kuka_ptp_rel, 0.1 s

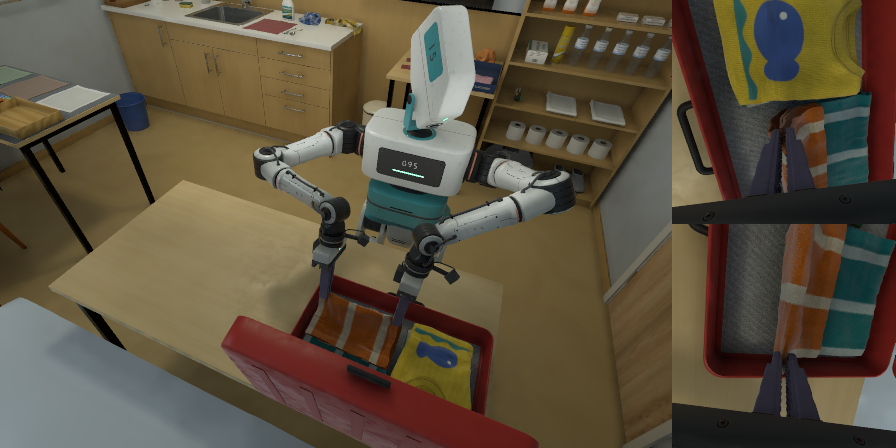R joints 94 32 -88 99 79 -86 -21, 531 -116 116, 28 2 -96, 96 -3 28, 6. L joints 120 23 -123 96 103 -59 -27, 537 98 117, 27 -6 -96, 96 -3 27, 7. Torso joints 264. Base. Camera 1106 120 968, -68 -25 -69, -37 93 3

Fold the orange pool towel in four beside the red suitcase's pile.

R: PTP_REL {A1 -0.63, A2 -0.03, A3 -0.14, A4 0.42, A5 0.54, A6 -0.37, A7 0.39}
R: GRIP(4.4)
L: PTP_REL {A1 -0.77, A2 0.25, A3 0.14, A4 0.39, A5 0.55, A6 -0.39, A7 -0.34}
L: GRIP(5.3)
